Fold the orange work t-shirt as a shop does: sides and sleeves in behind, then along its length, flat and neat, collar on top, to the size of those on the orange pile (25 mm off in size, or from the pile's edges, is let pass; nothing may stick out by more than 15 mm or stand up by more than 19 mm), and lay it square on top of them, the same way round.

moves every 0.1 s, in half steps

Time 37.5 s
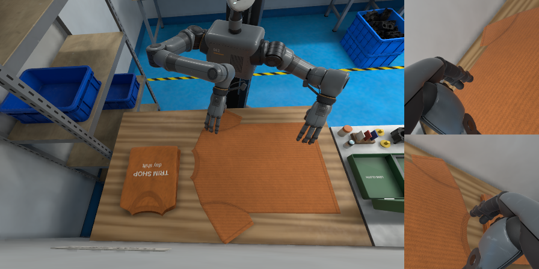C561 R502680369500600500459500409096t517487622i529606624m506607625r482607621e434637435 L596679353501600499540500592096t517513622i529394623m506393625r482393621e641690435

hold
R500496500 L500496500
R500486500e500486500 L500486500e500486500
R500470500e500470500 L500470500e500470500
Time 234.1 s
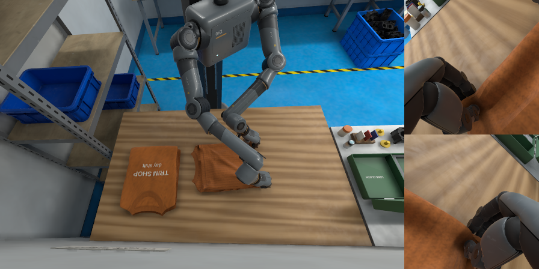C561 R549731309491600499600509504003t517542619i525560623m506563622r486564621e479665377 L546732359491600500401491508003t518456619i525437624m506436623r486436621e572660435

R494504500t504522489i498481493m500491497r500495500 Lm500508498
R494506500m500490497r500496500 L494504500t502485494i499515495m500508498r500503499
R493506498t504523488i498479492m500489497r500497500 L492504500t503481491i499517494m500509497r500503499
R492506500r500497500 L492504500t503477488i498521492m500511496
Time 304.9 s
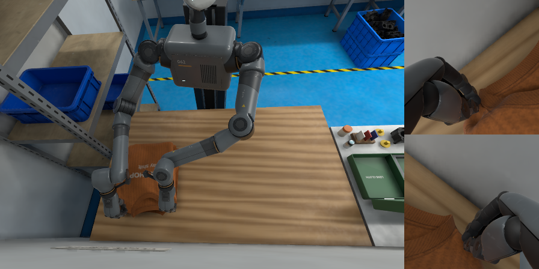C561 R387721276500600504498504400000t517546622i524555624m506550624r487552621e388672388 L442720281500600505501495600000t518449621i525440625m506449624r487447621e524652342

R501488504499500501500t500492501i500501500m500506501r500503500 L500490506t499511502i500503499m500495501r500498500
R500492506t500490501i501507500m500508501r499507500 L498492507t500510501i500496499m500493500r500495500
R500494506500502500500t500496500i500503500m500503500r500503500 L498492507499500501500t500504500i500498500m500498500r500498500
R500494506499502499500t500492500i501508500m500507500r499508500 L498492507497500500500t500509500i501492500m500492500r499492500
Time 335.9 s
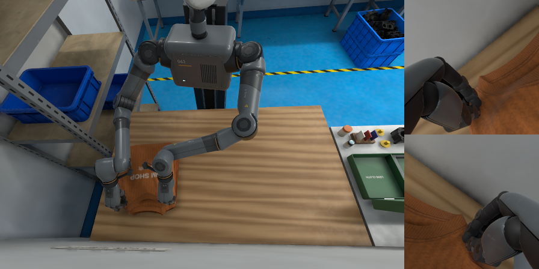C561 R388717285500600502492502400000t516548619i524553623m506560624r487554621e384676398 L441717288500600502501498600000t517456622i524445625m506449625r487448621e527652342

R502514493 L500498492503500500500t500507501i500497500m500496500r500495500
R500514492501500501500 L500500492t500509501m500495500
R500514492 L500500492t500511500i501494500m500491500r499492500
R502512493501500499500t506527485 L499498493503500500500t500505500i500497500m500496500r500496500
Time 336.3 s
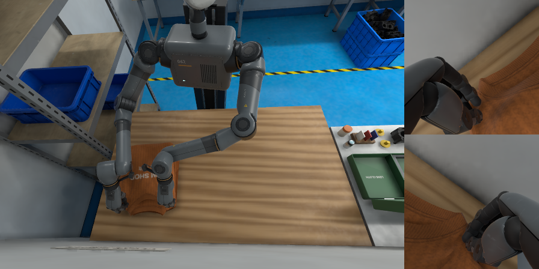C561 R388721283500600503492503400000t516548619i524553623m506560624r487554621e385676396 L441717286500600504501496600005t517464623i525441625m506444624r487443621e526652342

R500508494501498499500t505518491i499489495m500490497r500501500 L499498493t500506500i500495500m500494500r499494500
R500502494503498500500t502500500i500499500m500495499r500504500 L498498491t500504501m500496500
Rt501484503i501508501m500502500r499509500 L498500491503500500500t500505501i500495500m500494500r500495500
R500498497503498500500t501485504i500505502m500499500r500505500 L500500492
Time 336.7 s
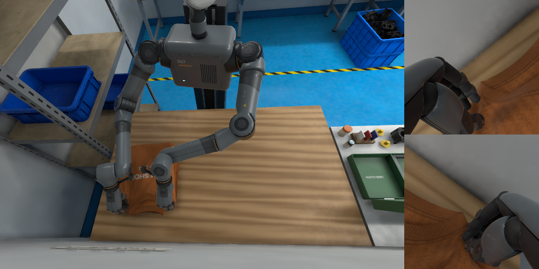C561 R388722282500600505493505400000t516547620i524555624m506560625r487556621e386675394 L441716285500600505501495600015t517470623i525437625m506438624r486437621e524652342

R500498497503498500500t501479503i501509501m500506500r499507500 L500498492t500503500i500497500m500496500r500496500
R500496497503498500500t500490501i500503500m500502500r500502500 L499498493
R500492494t500492500i501507500m500507500r499507500 L499498493503500500500t500504500i500497500m500496500r500496500
R500484492503500500500t500501500i500502500m500502500r500502500 L500500492m500498500
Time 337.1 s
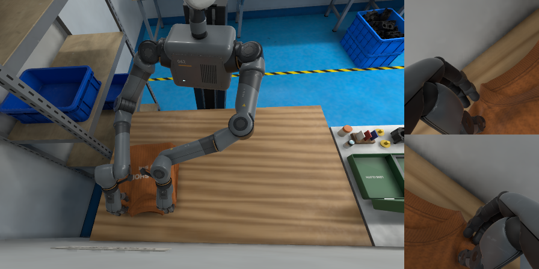C561 R388721282500600507494507400019t517527624i525563624m506563624r486563621e386674392 L441716283500600507501493600023t517473623i525433625m506433624r486433621e523651342

R502482490503498500500t500496500i501507500m500507500r499507500 L500500492503500500500t500504500i500496500m500496500r500496500
R500482492503498500500t500499500i500503500m500502500r500502500 L500500492i500498500m500498500r500498500
R500482492t500494500i501507500m500506500r499506500 L499498493t500504500i500496500m500496500r500496500
R500484492503498500500 L499498493501500499500
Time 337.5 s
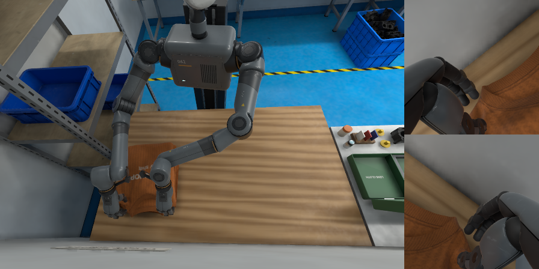C561 R388717280500600509495509401027t517525624i526569625m506569625r485569621e387671389 L441716281500600509501491600031t517477623i526430625m506430624r485429621e522651342

R500490494m500504500
hold
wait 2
L500500500
R500500500500502500500i500499500m500499500
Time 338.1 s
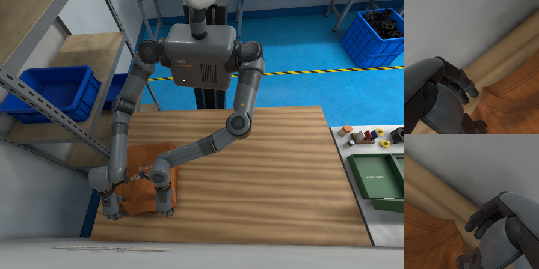C561 R388716279500600510496510401036t517521624i526573625m506573625r485573621e387670388 L441716280501600509501491600036t517479623i526427625m506427624r485427621e521651342

R499506499499508499500 L500506497501500501500
R497512500499512499500 L502510496
R497514500500514500500 L502514496
R497514500500516500500m500501500 L502514496
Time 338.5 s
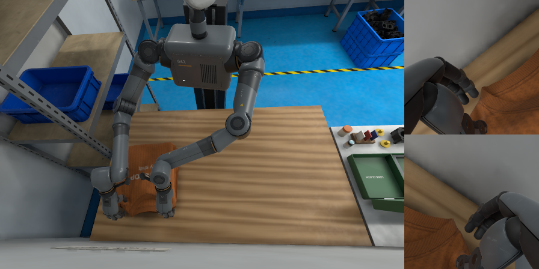C561 R387718278502600509488509401035t517521624i526572625m506572625r485573621e388671388 L441718280500599510501490599036t517479623i526427625m506427624r485427621e520652343

R497514500500516500500i500501500 L502514496
R497516500500514500500 L502512496499500501500
R499514499500514500500 L500512497
R499512499499514501500 L502512496
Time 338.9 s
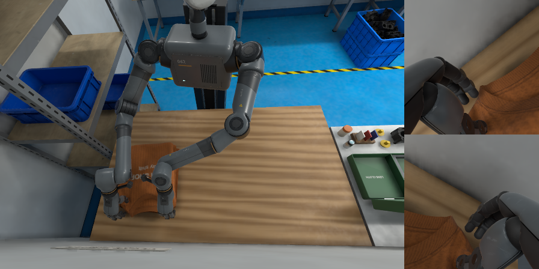C561 R387721278503600509477510403036t517521624i526573625m506573625r485573621e390673388 L441721279500600510501490600036t517479623i526427625m506427624r485427621e520653344

R500508500499510501500
L501502499
L500500500
hold
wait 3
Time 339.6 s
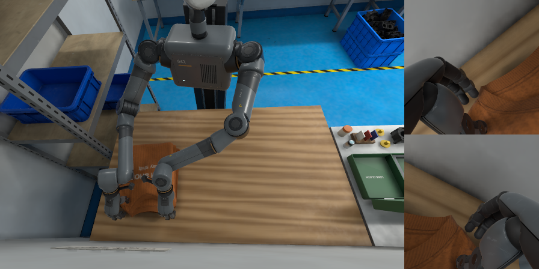C561 R387722278503600508473509404036t517521624i526573625m506573625r485573621e391674388 L441722278500600510501490600036t517479623i526427625m506427624r485427621e519654344

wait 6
R500502500 L500502500
R500504500 L500506500
R500506500 L500508500
R500508500 L500506500
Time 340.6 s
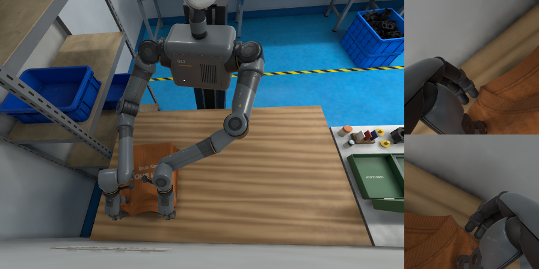C561 R387723278503600508473509404036t517521624i526573625m506573625r485573621e391674388 L441723278499600509501491600036t517480623i526427625m506427624r485427621e519654344

R501508501 L501506501
R501508501 L501508501
hold
R500510500 L500508500t499500501
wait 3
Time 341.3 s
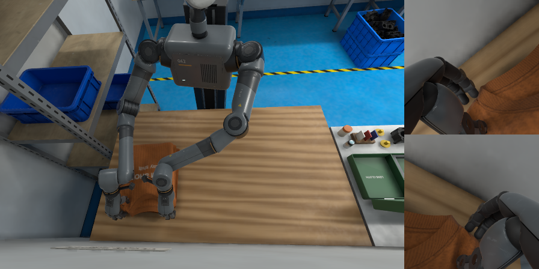C561 R387723278503600509473509404036t517521623i526573625m506573625r485573621e391674388 L441723278499600510501490600036t517479624i526427625m506427624r485427621e519654344

Rt501499500
hold
hold
hold
Lt500500499
Rt501499501
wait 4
Lt500500501
hold
hold
hold
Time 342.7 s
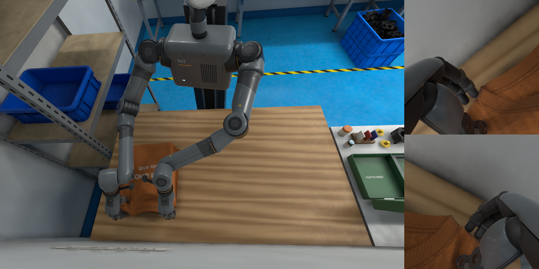C561 R387723278503600509473509404036t517521623i526573625m506573625r485573621e391674388 L441723278499600510501490600036t517479624i526427625m506427624r485427621e519654344

hold
hold
hold
hold
Rt502498500
Lt499501500
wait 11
Lt500501500
Rt501499501 Lt500501500
Lt500501500
Lt501500500
Rt501499500 Lt500500501
Lt499500500
Lt499500500
hold
hold
hold
hold
hold
Lt500501500
hold
hold
hold
hold
Lt500500501
hold
hold
Rt500499500
hold
Lt500500499
hold
hold
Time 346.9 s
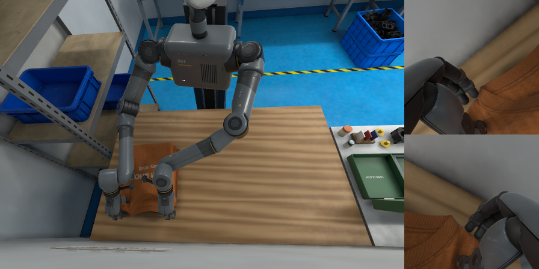C561 R387723278503600509473509404036t516521623i526573625m506573625r485573621e391674388 L441723278499600510501490600036t517480623i526427625m506427624r485427621e519654344

Rt501499501
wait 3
Lt500500501
Rt501500500i500499500m500499500r500499500 Li500502500m500501500r500501500
R500510500504500499500t501504499r500495500 L500508500501502499500t500497500i500504499r500505500
R501510501507500499500t501509498i500496499m500498499 L500510500506502497500t501488498i499508498m500504499r501507500
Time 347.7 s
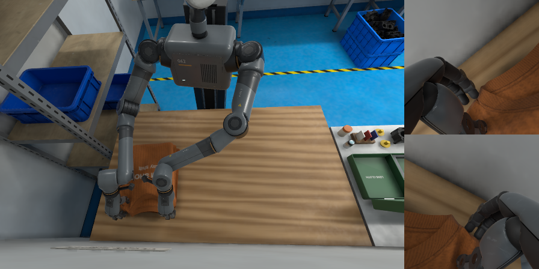C561 R387723278503599511473511404034t517522623i526572625m506572625r485570621e391673387 L441723279500599511502489599033t517478624i526430624m506428624r485429621e519654344

R501510501507500499500t501516497i499492499m500496499 L500510503506500497500t501480495i499512497m500506498r501506500
Rt503524493i499488497m500494498r500498500 L500508503504498499500t502476493i499512497m500507498
R500508503503500500500t502523493i499487497m500494498r500498500 L500508500503500500500t503474491i499514496m500508498r500503500
R501508507504500499500t501511497i499490498m500495500r500497500 L500506506503500500500t502485494i499512497m500506499r500504500
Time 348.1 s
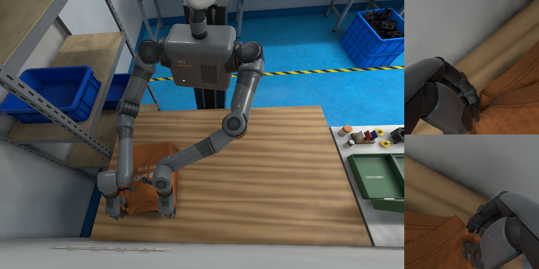C561 R387724278504599513473514405009t518541619i525566623m506567623r486567621e392673386 L441724279500599514501486599001t519456617i525441622m506435622r486434621e517654345

Rt500500501i500495500m500498501r500497500 L500504508503500500500t501492498m500505500r500505500
R502508509504500499500t500496502m500499501r500496500 L498504507504500499500t500497500i499507499r500505500
Rt500499501i500494499m500498500r500496500 L498506507t500499501m500503501r500504500
R501510507504498499500t500502500i499493498m500497499 L498506507503502500500t500503502i500504500r500504500
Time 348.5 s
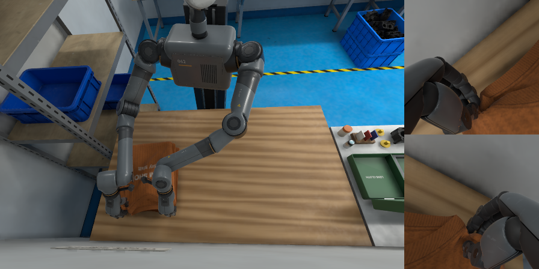C561 R387724279505599515473515405007t518542620i525565624m506564623r486562621e392673386 L442724280501599516501484599000t518453618i524443623m506441623r486441621e517654345

R501510510504498499500t500503499i499492498m500497499r500498500 L498506507504502502500t500503502r500504500
R501508510504500499500t500504499i499491498m500497499r500498500 L498508507t500504503i500503500r500504500
Rt501505499m500497500 L497508508503500500500t500501501i500504499m500501500
R502510509504500499500t501506498i499490497 L498506510504500499500t500499500i500504499m500502500r500502500
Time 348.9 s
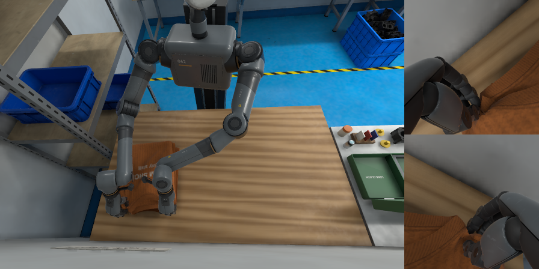C561 R388723280505599516473517405004t518543620i525564624m506562623r486560621e392673386 L442724281500599517501483599000t518456620i524444623m506442623r487445621e518654344

R501510510t501508497i499490497m500496499r500499500 L498506510t501491497i499509497m500504499
R501508510504500499500t501509497i499489497m500496499r500498500 L497506508t502490496i499509497m500504499r500501500
Rt501509497m500496499 L497506508t504479489i499516493m500507497r500501500
R501510507t501509497i499490497m500496499 L497506508503500500500t505475485i498520491m500508497r500502500
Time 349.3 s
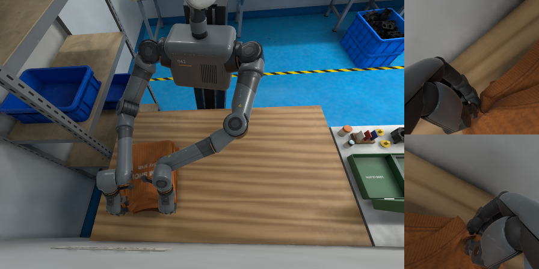C561 R388723281506598517473518405000t518545619i525560623m506560623r486559621e391673386 L442724282500598518501482598000t517453619i524445623m506446622r487446621e518654344

R501510507503500500500t502511496i499489497m500496499r500498500 L497508508t505475485i498521490
Rt502512495i499488496m500496498 L497506508m500507497r500502500
R500508506t502514494i499487496m500495498r500498500 L497506508t505477486i498522489m500508496r500502500
Rt502515493i499486495m500494498 Li498522490
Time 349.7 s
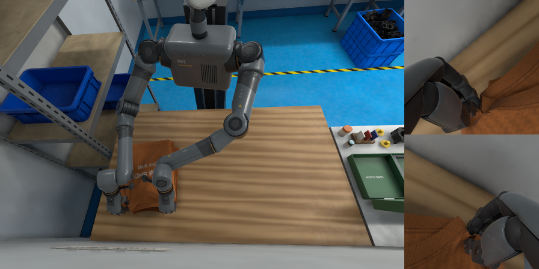C561 R388723282505598518473518406000t517546620i525560624m506558623r487557621e391673387 L442724282500598518501482598000t516450618i524445624m506447622r487449621e519654344

R500510506t502516493 L497508506
Rt503517492i499485494m500494498r500498500 L498508507t506476486
R500510506t503518491i499484494m500493497 Li498522489m500509496r500501500
Rt503519490 L497508506
Rt503520490i499483493 Lt506476485r500501500
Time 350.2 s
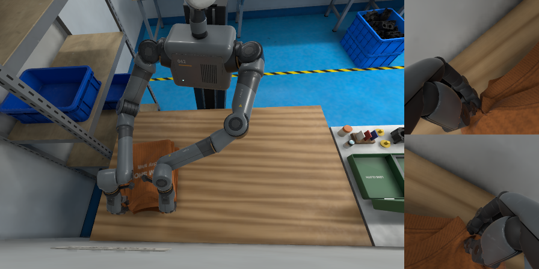C561 R388723282505598517473518405000t517546620i525560624m506558623r487555621e391673387 L442724283500598518501482598000t516450619i524446624m506447623r487449621e519654344

Rt503521489i499482493m500492497 Lt506475485i498523489r500501500
Rt504522489i498481493 Lm500510496
Rt504522488i498481492m500491496r500499499
Rt504524487i498480492m500491496 Li498523488r500501500
Rt504525486i498479491m500490496r500499500 Lt506474484m500510495
Rt505526485r500499500
Rt505527484i498478490m500490495 Li498523488
Rt505528484i498477490m500489495
Rt505528483r500499500
Rt505529483 L497502506
Ri498476489r500499500 L497496506499502499500
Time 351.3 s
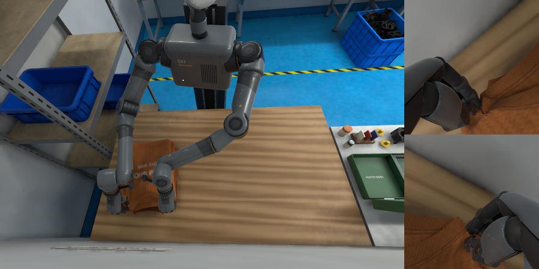C561 R388723282505598517473518405000t517547620i525559625m506557624r487553621e391673387 L442724283500598519501481598000t516450619i524446624m506448623r487451621e519654344

Rm500488494 L497490506497502500500t505480489i498519491m500508496r500499500
Rr500499500 L498484504497502500500t503495498i499509496m500502499r500495500
Rt506529482 L500484500497500500500t501510504i500499500m500496501r499492500
L500484500497500500500t501512504i500498500
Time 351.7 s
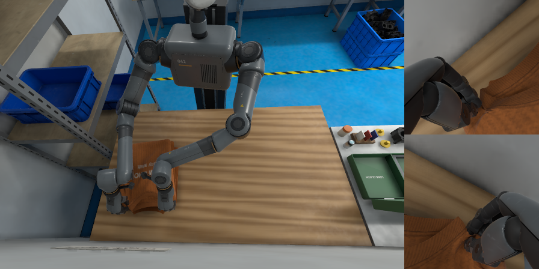C561 R388723282506598517473518405000t517547620i525559625m506557624r487552621e391673387 L441721284501599516502484599000t517453620i524445625m506447624r487447621e521653343

L497488506497500500500t500514503i500495500m500493501r499492500
L497494508497500500500t500507502i500498500m500498501r500498500
L495498510497500500500t500507500i501494500m500494500r499494500
L497498511497500500500t500502500i500498500m500499500r500499500
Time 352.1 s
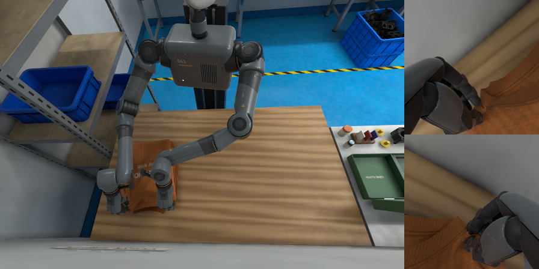C561 R388723282506598517473518405000t517547620i525559625m506557624r487552621e391673387 L441719285501599514502486599006t517465624i525442625m506442625r486441621e522653343

L497496511497500500500t500506500i501494500m500494500r499494500
L495496510497500500500t500502500i500499500m500499500r500499500
L495496510497500500500t500506500i501494500m500494500r499494500
L497496511497500500500t500501500i500499500m500499500r500499500
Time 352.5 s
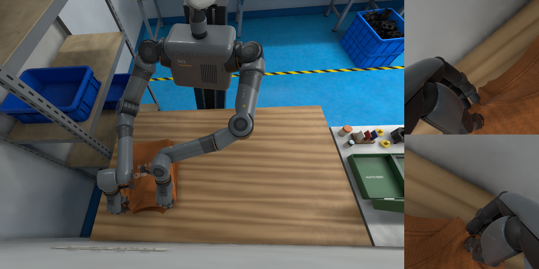C561 R388723282506598518473518405000t517547620i525559625m506557624r487552621e391673387 L440718288500599512502488599015t517469623i525437625m506437625r486437621e523653343

L497496511497500500500t500506500i501494500m500494500r499494500
L497496511497500500500t500502500i500499500m500499500r500499500
L497498511497500500500t500507500i501494500m500494500r499494500
L495498510497500500500t500501500i500499500m500499500r500499500
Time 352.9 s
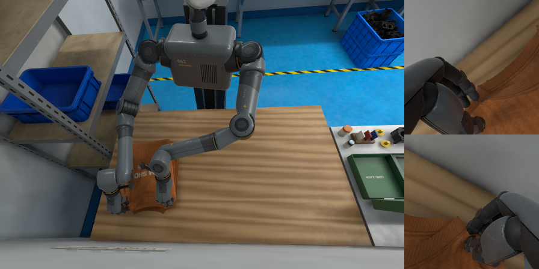C561 R388723282506598518473518405000t517547620i525559625m506557624r487552621e391673387 L439717290500600509502491600025t517474623i525432625m506432625r486432621e524654343

L495496510497500500500t500506500i501494500m500494500r499494500
L497496511497500500500
L498498507497500500500m500496500
hold
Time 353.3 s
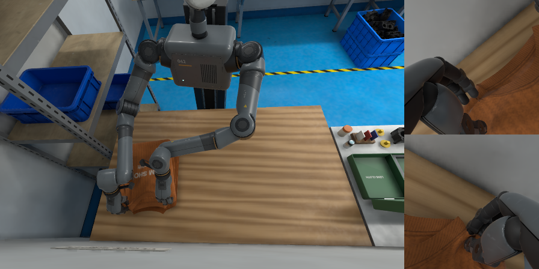C561 R388723282506598518473518405000t517547620i525559625m506557624r487552621e391673387 L439716292500600506502494600036t516480623i526427625m506427625r485426621e525654343

hold
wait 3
L499502499
L497502497
hold
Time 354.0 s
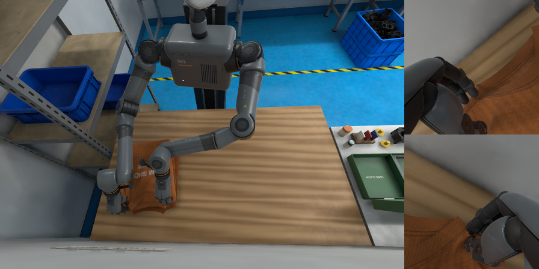C561 R388723282506598518473518405000t517547620i525559625m506557624r487552621e391673387 L438716292500600506502494600037t516480623i526426625m506426625r485426621e525654343

hold
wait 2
L502506496503500500500
L503510492506500500500
L505510490506498500500
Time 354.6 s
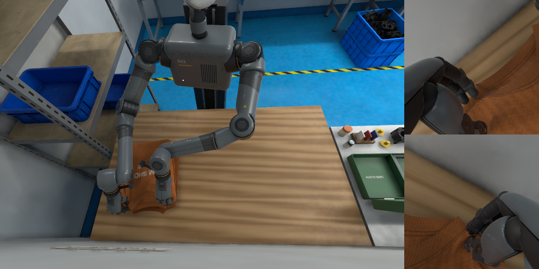C561 R388723282506598518473518405000t517547620i525559625m506557624r487552621e391673387 L439717292500600508502492600037t516480623i526426625m506426625r485426621e524654343

L503510492506498500500
Ri498476489 L502510496503500500500
L501512499
L500512500e500498500
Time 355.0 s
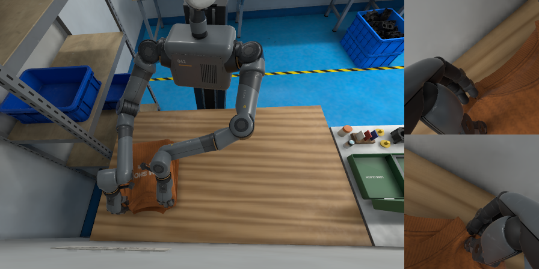C561 R388723282506598518473518405000t517547620i525559625m506557624r487552621e391673387 L439719291500599510501490599037t516480623i526426625m506426625r485426621e524655343

L499512499
L499512499
L499512501
hold
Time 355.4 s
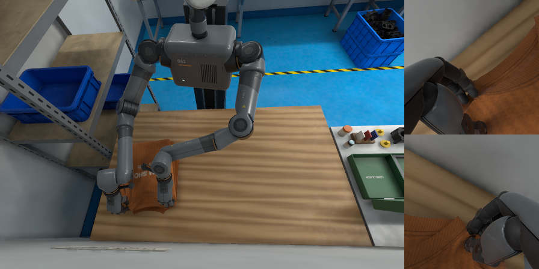C561 R388723282506598518473518405000t517547620i525559625m506557624r487552621e391673387 L439721291500599510501490599037t516480623i526426625m506426625r485426621e523655343

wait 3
Lt501499500
hold
hold
L500504500
L500506500
L499508499
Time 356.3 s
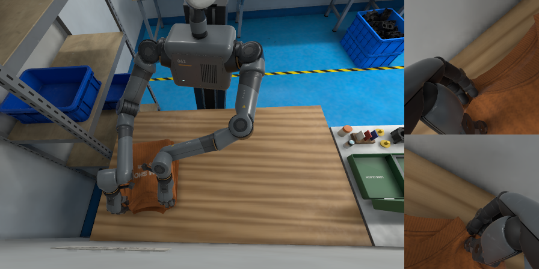C561 R388723282506598518473518405000t517547620i525559625m506557624r487552621e391673387 L440722291500599510501490599037t517480623i526426625m506426625r485426621e524655344

L499506499
L500506500
hold
L499506499i500501500
hold
L500508500
Lt500499501
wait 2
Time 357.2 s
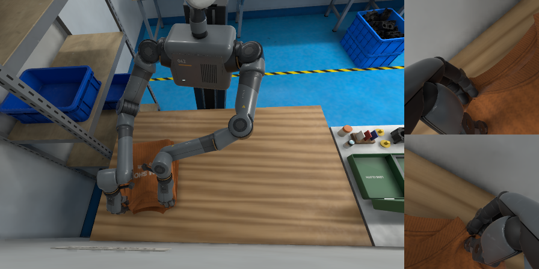C561 R388723282505598517473518405000t517547620i525559625m506557624r487552621e391673387 L439722291500599510501490599037t517480624i526427625m506427625r485426621e523656344

hold
Lt500499499
hold
Lt500498499i500502500m500502500r500502500
Lt500493499m500501500r501506500
L500508503501500499500t501485498i499507499m500503499
Lt502475493i499512497m500506498
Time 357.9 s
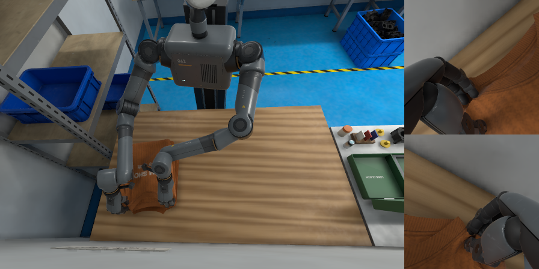C561 R388723282505598517473518405000t517547620i525559625m506557624r487552621e391673387 L439722291500599510501490599031t517476623i526428625m506428624r485431621e523656344

L500508503t504467488i499518495m500510497r500502500
L500508503t503473489i499515496m500510498r500503500
L500506506t502485494r500504500
Lt501492498m500505500r500505500
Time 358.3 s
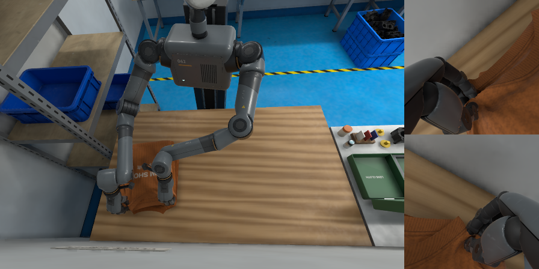C561 R388723282506598518473518405000t517547620i525559625m506557624r487552621e391673387 L439723292500599511501489599000t518453617i525438623m506437622r486434621e523656344

L500506506t501495499i499509498r500505500
Lt500497500i499509498r500505500
L500508506503500500500t500499500i499508498m500503500r500504500
L500508508t500499500r500503500
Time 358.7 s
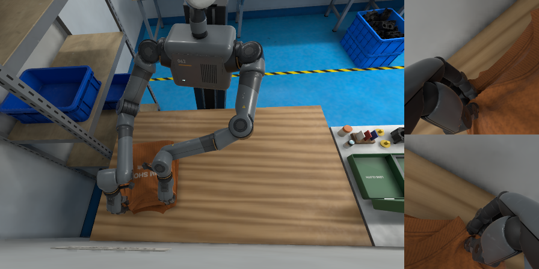C561 R388723282506598518473518405000t517547620i525559625m506557624r487552621e391673387 L440723293500599510501490599000t518453618i525438624m506439623r486439621e524656344

L500508508t500496499i499509498m500503500
L500508508t501489496i499513496m500505499r500502499
L500508508500500500500t502484492i499516494m500507497
L500510508t503478488i498520492m500509496r500502500
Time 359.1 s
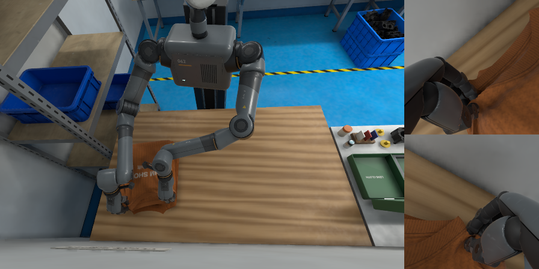C561 R388723282506598518473518405000t517547620i525559625m506557624r487552621e391673387 L440723294500599510501490599000t518453619i525438624m506439624r486441621e524656344

Lt504477487i498521491m500510496r500502500
L500508508t504476486i498522491
Lm500511496r500502500
L500510506t504476485i498523490
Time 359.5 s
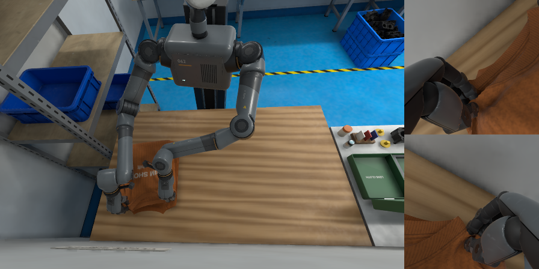C561 R388723282506598518473518405000t517547620i525559625m506557624r487552621e391673387 L440723295500600510501490600000t518452619i525438624m506440624r487443621e525657344

Lt504475485i498524490r500502500
L500510506m500511495
hold
Lm500512495
hold
Lr500501500
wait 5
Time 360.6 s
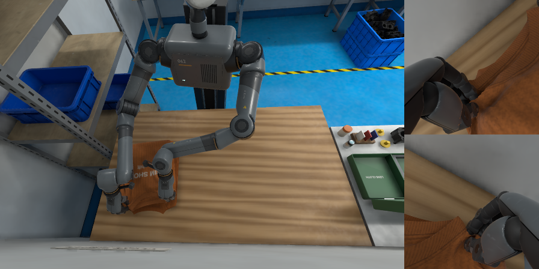C561 R388723282506598518473518405000t517547620i525559625m506557624r487552621e391673387 L440723295500600510501490600000t518452619i525439625m506440624r487445621e525657344

R497500508503496500500 L500498511
R498488515501494501500 L499488517
R496476520500494503500 L498478518t505474485
R496466520499494501500t504524487i498479491m500490496 L499468520501500499500i498524490
